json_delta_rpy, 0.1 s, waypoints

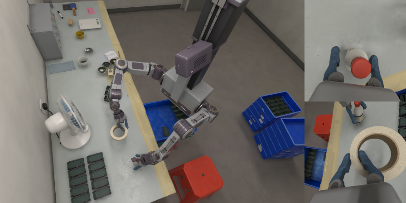R 436 -118 167, 8 64 -77, 99 -13 0, 15. L 505 85 54, 31 -39 -87, -78 -62 0, 72. Base. Camera 781 272 1296, -47 -30 -83, -69 71 13

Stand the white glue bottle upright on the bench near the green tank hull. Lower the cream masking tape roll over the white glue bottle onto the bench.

{"right": {"position": {"x": 0.8, "y": -0.2, "z": 0.1}, "rotation": {"roll": 0.2, "pitch": -0.3, "yaw": -0.2}, "grip": 0.01}, "left": {"position": {"x": 0.1, "y": -0.2, "z": 0.7}, "rotation": {"roll": 0.1, "pitch": 0.2, "yaw": 0.7}}, "base": {"forward": 0.5, "left": -0.3, "turn_left": 0.0}}
